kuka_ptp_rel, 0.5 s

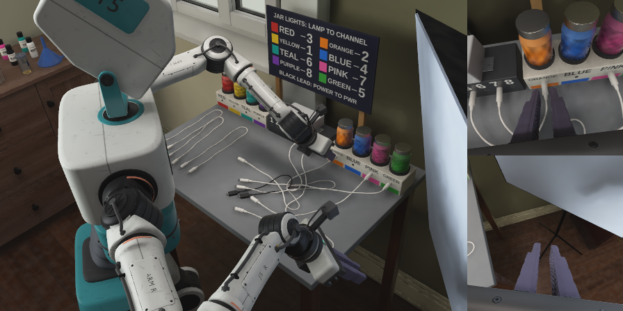R joints 115 88 -120 134 55 -60 -124, 471 -350 952, 65 0 -76, 0 -100 0, 17. L joints 95 15 -121 81 59 -68 -72, 640 154 847, 55 29 -78, 47 -88 1, 16. Torso joints 343. Base. Camera 120 -908 1801, 16 77 -62, 96 -27 -9

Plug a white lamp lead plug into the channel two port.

L: PTP_REL {A1 1.46, A2 2.51, A3 5.64, A4 3.86, A5 13.29, A6 -16.22, A7 19.01}
